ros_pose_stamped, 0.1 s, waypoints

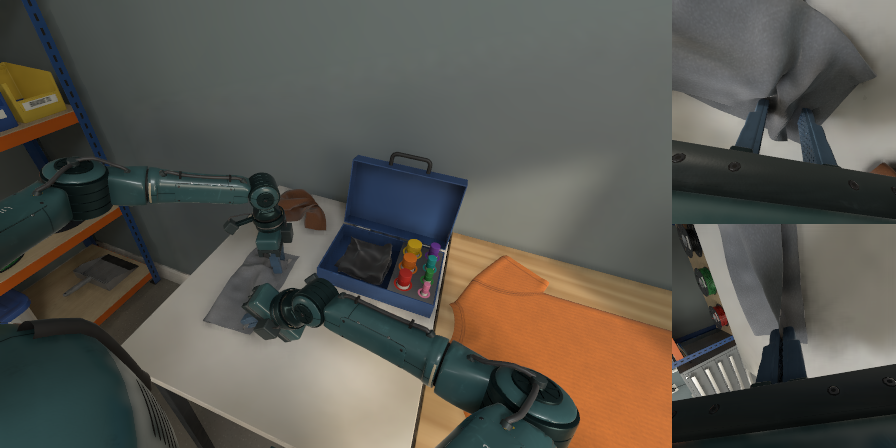R 381 36 28, 4 71 -70, 7 -71 -71, 2. L 556 65 15, 3 -9 -100, 94 33 0, 33. Base. Camera 78 -235 605, 73 24 -64, 35 -93 5
right_pose: {position: {x: 0.3811, y: 0.0356, z: 0.0278}, orientation: {x: -0.923, y: -0.024, z: -0.031, w: 0.383}}
right_gripper: {position: 0.0017}
left_pose: {position: {x: 0.5563, y: 0.0648, z: 0.0147}, orientation: {x: 0.578, y: 0.815, z: -0.026, w: 0.038}}
left_gripper: {position: 0.0334}
base: {forward: 0.0000, left: 0.0000, turn_left: 0.000}

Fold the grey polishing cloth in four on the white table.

right_pose: {position: {x: 0.3811, y: 0.0359, z: 0.0288}, orientation: {x: -0.923, y: -0.024, z: -0.031, w: 0.384}}
right_gripper: {position: 0.0000}
left_pose: {position: {x: 0.5653, y: 0.0633, z: 0.0147}, orientation: {x: 0.578, y: 0.815, z: -0.025, w: 0.038}}
left_gripper: {position: 0.0401}
base: {forward: -0.0001, left: 0.0002, turn_left: 0.000}
